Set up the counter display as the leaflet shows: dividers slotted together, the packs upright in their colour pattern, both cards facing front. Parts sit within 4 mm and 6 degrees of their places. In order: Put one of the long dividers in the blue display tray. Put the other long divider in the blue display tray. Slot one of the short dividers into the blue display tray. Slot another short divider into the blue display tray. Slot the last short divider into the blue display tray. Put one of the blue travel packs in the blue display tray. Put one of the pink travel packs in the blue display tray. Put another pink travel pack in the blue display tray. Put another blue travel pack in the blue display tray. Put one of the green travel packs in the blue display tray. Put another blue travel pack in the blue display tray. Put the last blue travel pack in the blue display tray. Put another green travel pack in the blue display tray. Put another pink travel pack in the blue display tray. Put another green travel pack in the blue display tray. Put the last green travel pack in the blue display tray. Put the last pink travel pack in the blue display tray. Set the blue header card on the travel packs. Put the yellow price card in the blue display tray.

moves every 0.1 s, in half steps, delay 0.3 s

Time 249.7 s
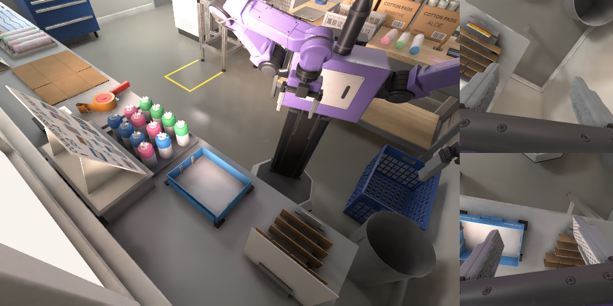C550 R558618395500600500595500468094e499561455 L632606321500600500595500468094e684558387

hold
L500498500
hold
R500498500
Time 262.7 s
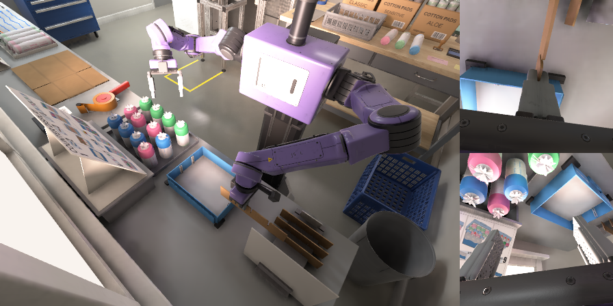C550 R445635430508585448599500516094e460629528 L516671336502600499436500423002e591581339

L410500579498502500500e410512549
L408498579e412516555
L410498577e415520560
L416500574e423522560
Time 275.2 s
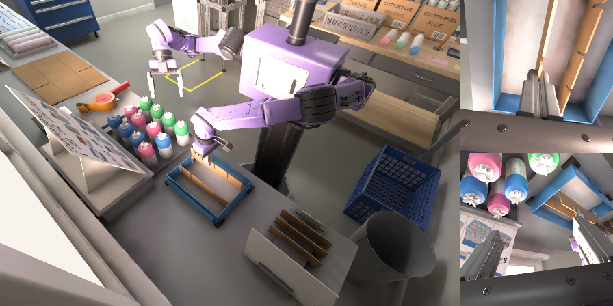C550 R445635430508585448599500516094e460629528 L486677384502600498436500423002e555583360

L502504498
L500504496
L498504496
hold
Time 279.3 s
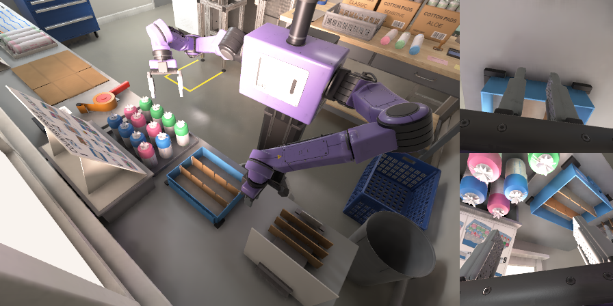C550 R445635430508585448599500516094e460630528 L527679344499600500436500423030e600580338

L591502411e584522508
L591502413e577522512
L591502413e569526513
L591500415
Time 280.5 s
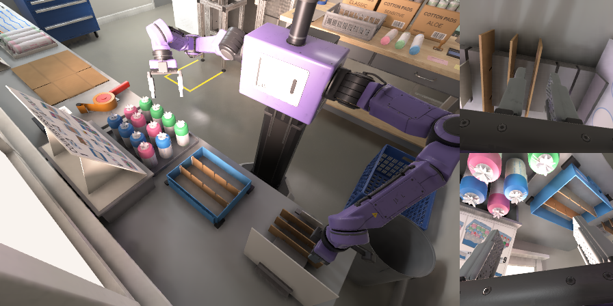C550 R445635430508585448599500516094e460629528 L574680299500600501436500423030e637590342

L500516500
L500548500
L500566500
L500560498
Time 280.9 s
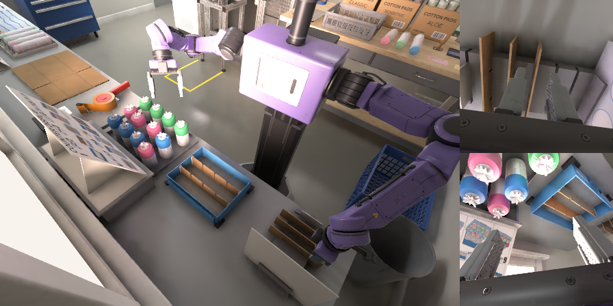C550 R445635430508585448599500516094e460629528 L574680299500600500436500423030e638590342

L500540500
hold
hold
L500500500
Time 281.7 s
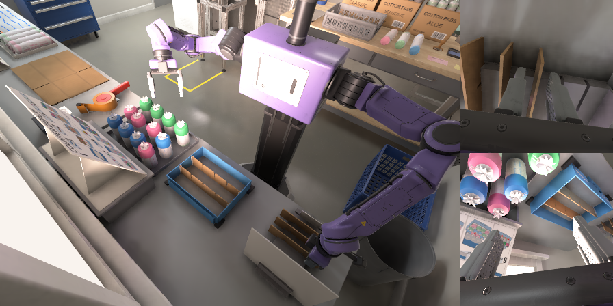C550 R445635430508585448599500516094e460629528 L574692299500600500436500423030e633593340

L500480500e512500505
L500444500e525492512
L494410506
L487394515
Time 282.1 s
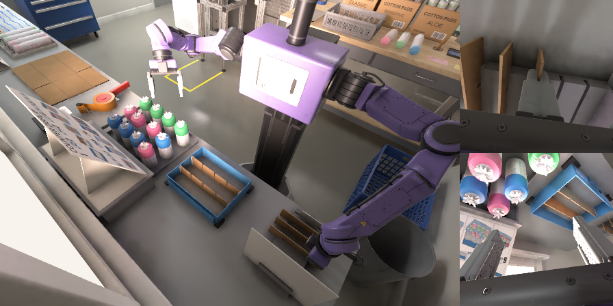C550 R445635430508585448599500516094e460629528 L574692299500600500436500423002e633593340

L471412532500490500500
L454448551500476502500
L437480567500464502500
L424494580502458504500e465474491
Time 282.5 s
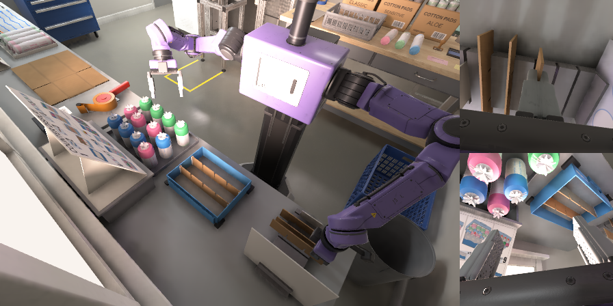C550 R445635430508585448599500516094e460629528 L573678300499600500436499423002e638590342

L417498588502458504500e453472488
L415500592502458506500e443468490
L415498592500458506500e433464491
L415498592500456506500e424462494
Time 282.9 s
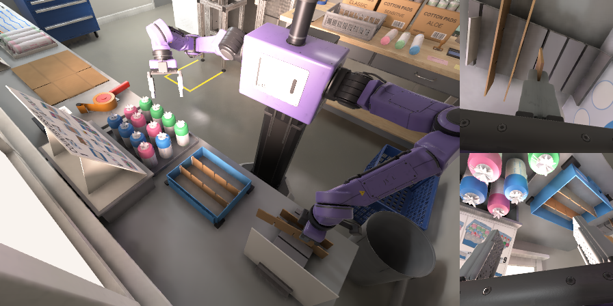C550 R445635430508585448599500516094e460629528 L565671309499600499450498414002e635584342

L413498592502456506500e416462498
L415500592502458506500e408462503
L415498592502458506500e401464510
L413498592500458506500e396466516
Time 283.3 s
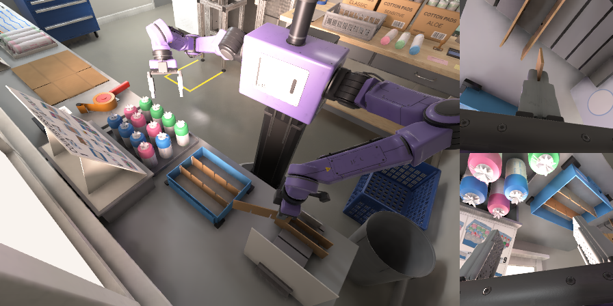C550 R445635430508585448599500516094e460629528 L547671329496600498479497402002e622577341

L413498592500458506500e394468526
L413498594500458506500e391470534
L415498592502456506500e392474542
L413498592502456506500e394478550
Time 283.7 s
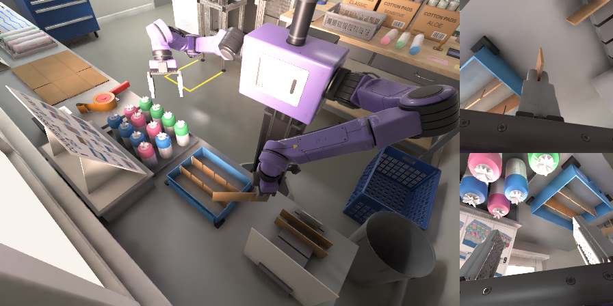C550 R445635430508585448599500516094e460629528 L531671346494600496507497400002e604570342

L413498592500458506500e395484560
L413498592500458506500e400488569
L413496592500458506500e406492573
L413496592502458506500e412498577
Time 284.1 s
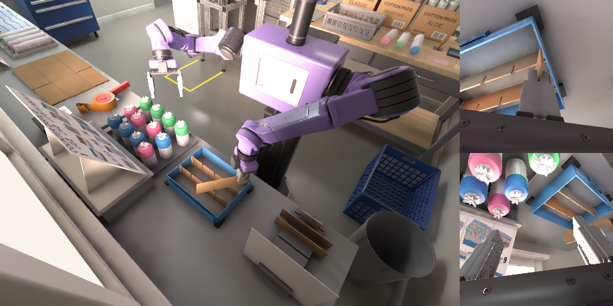C550 R445635430508585448599500516094e460629528 L514671363492600494535497406002e583565350

L417498588500458506500e418504580
L419498584500458506500e428510579
L435506569500466506500e443518560
L454516549502478504500e460530529
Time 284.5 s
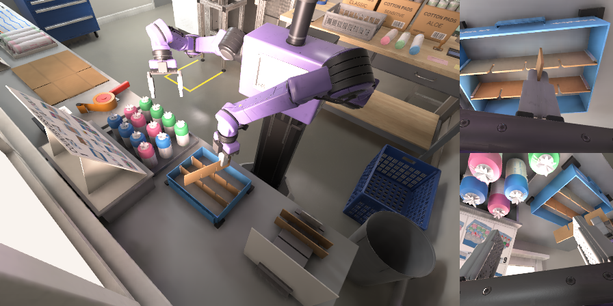C550 R445635430508585448599500516094e460629528 L498671380492599491559498420002e564563364

L476520524e477528506
L489512507e490518497
L498504500500500502500e498506498
hold
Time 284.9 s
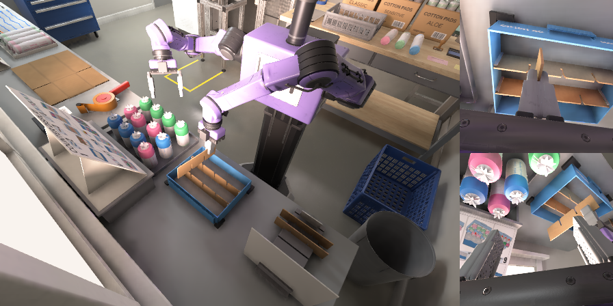C550 R445635430508585448599500516094e460629528 L487672393492599489575499434002e553567375

hold
hold
L500504498502500498500
L500510498
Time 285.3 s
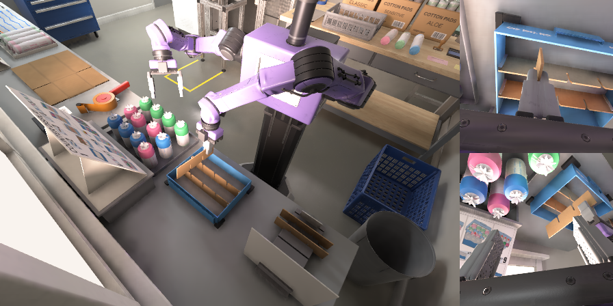C550 R445635429508585448599500516094e460629528 L485674395491599489577500436002e552569375

L500514498504500498500
L500514500504500498500
L500512498504500496500
L500512498504500496500
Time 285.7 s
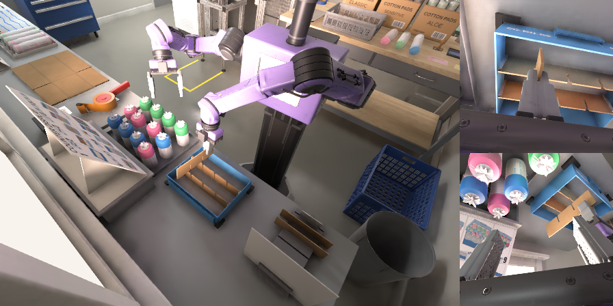C550 R445635430508585448599500516094e460629528 L485675395492599490577500436002e551570374

L500512498504500496500
L502512500504500496500
L502510502504500494500
L502508502506500494500
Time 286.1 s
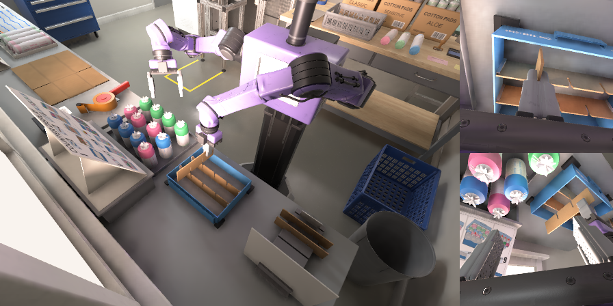C550 R445635430508585448599500516094e460629528 L484677395494600493577500436002e551572373

L500508502506500494500
L500508498506500496500
L498508498504500496500
hold
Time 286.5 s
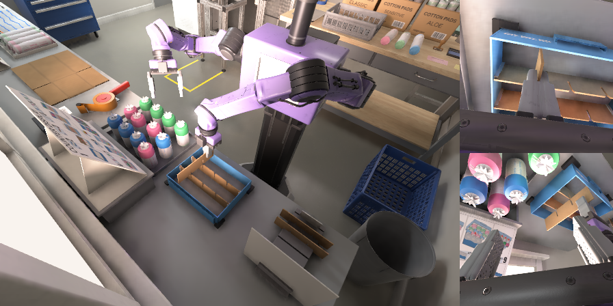C550 R445635430508585448599500516094e460629528 L485679395496600496577500436002e550575372

hold
hold
L500518498
L500538498502500500500e490528495
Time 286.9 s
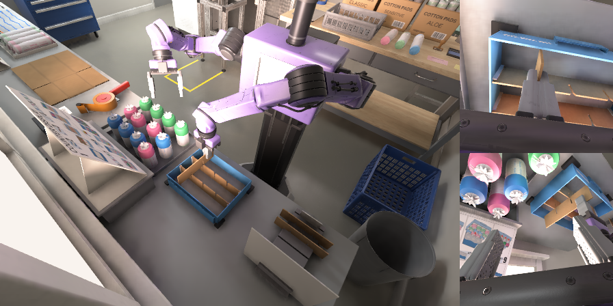C550 R445635430508585448599500516094e460629528 L484681395499600499577500436002e549578370

L500552500e489544489
L500550500e491548485
L500540500500500500500e495538490
L500526500
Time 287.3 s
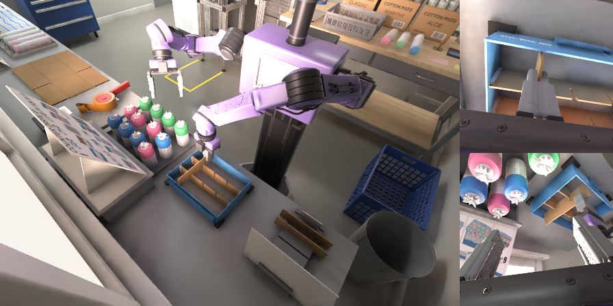C550 R445635430508585448599500516094e460629528 L484684394500600500577500436002e548580370

L500514500
L500506500500500500522
hold
hold
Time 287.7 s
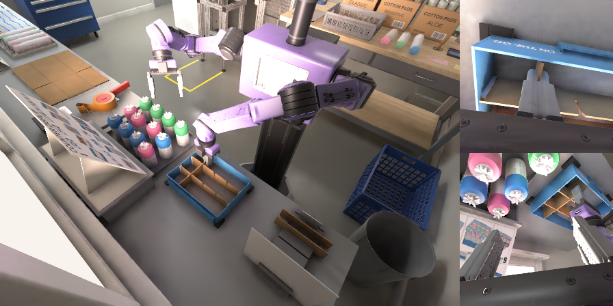C550 R445635430508585448599500516094e460629528 L484692394500600500577500436002e547587368

hold
L502494500
L502466500
L502438498500502500506
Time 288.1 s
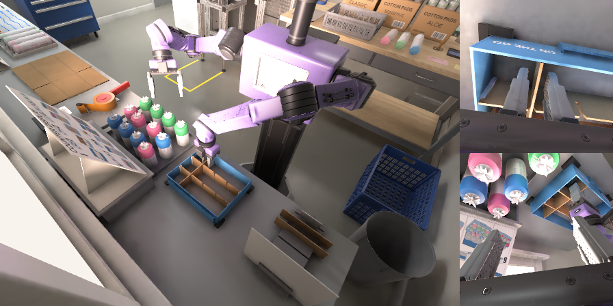C550 R445635430508585448599500516094e460629528 L484693394500600500577500436024e547588368

L515426485500508500500e532452478
L535438469500516500500e545456463
L562462445500528500500e560466444
L582486426500536500500e573478431
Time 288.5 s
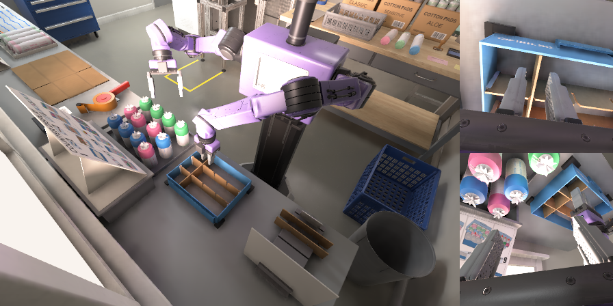C550 R445635430508585448599500516094e460629528 L484687394500600500577500436028e548584368

L593498417500542498500e584488426
L595502413500544498500e590494431
L595502413500544498500e597500435
L595504415500544498500e601504442
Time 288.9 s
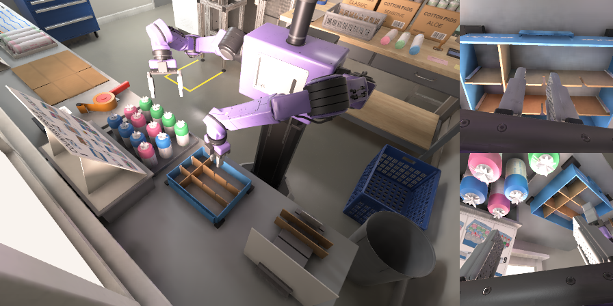C550 R445635430508585448599500516094e460629528 L496679384499600500563501422030e559577359

L597504415500544498500e606508448
L597502413498544498500e610510456
L597502413498544498500e615516463
L595502413500544498500
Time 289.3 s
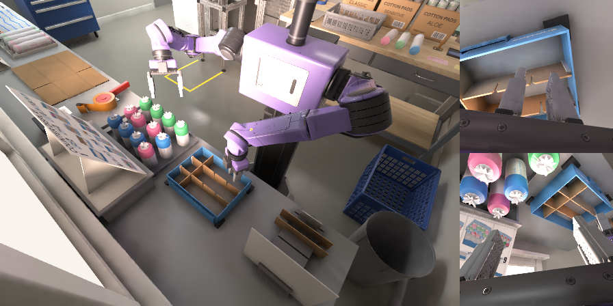C550 R445635430508585448599500516094e460630528 L512679369499600500542501409030e577576346

L595504415500544498500
L595504415500544500500e617526491
L597504415498544500500e616530499
L597502413498544498500e614534507
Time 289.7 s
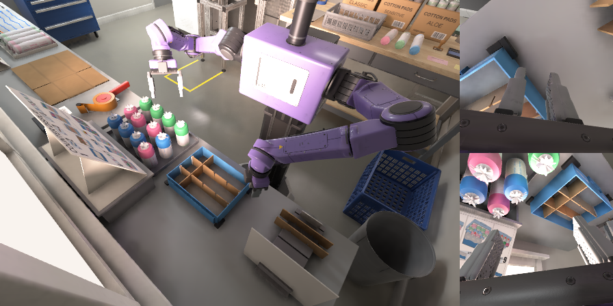C550 R445635430508585448599500516094e460629528 L531679351499600500511500401030e599579339

L597502413498544498500
L597504413500544498500
L595504413500544498500
L595502413500544498500
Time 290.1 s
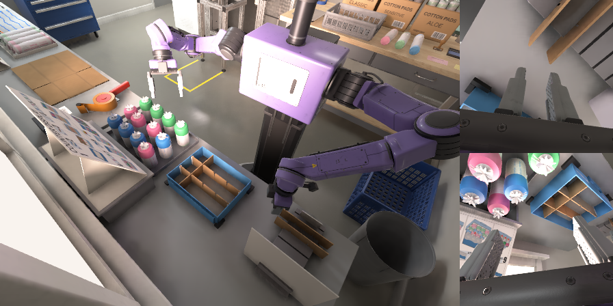C550 R445635430508585448599500516094e460629528 L549679335499600500482500402030e621584338

L595502413498544498500e574542530
L595504417498542498500e562538529
L579504432498534498500e544526523
L558502450500526498500e525516514
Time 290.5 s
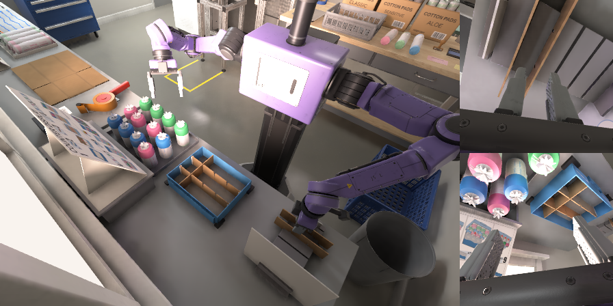C550 R445635430508585448599500516094e460629528 L564679321499600501458500409030e639590343

L530500472
L513502487
hold
L500500500498500500500
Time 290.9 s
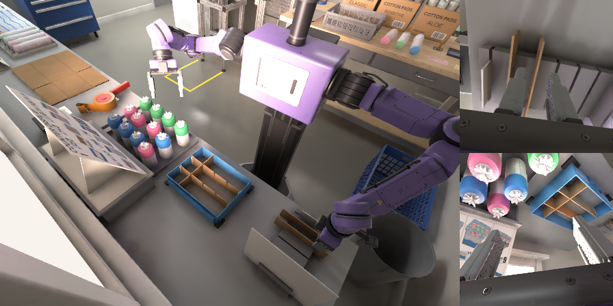C550 R445634430508585448599500516094e460629528 L580680307499600501437500422030e648596347

hold
hold
hold
L500532500
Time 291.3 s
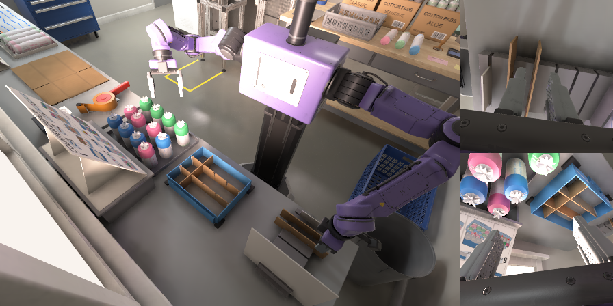C550 R445635430508585448599500516094e460629528 L581680307500600500436500423030e648596347

L500562500
L502570500
L500552498
L500528500
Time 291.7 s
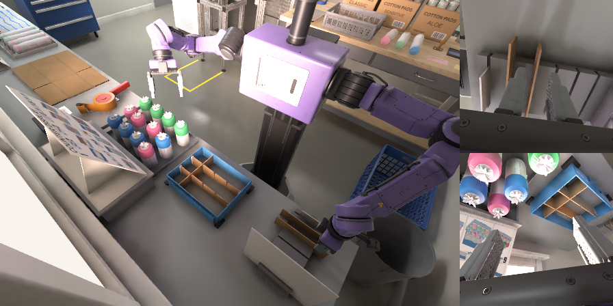C550 R445635430508585448599500516094e460629528 L581681307500600500436499423030e648596347

L500512500
hold
L500500500500500500470
hold
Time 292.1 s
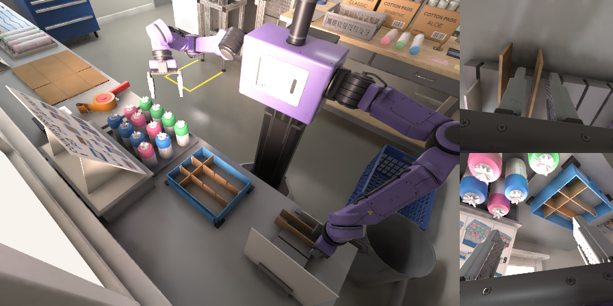C550 R445635429508585448599500516094e460629528 L581692307500600500436500423030e644597345

hold
hold
L500494500
L500462500
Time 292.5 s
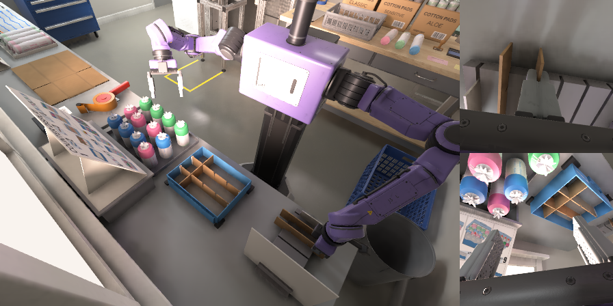C550 R445635430508585448599500516094e460629528 L581692307500600500436500423002e644597345

L500426502
L491400509
L480400521502496500500
L463428535502484500500
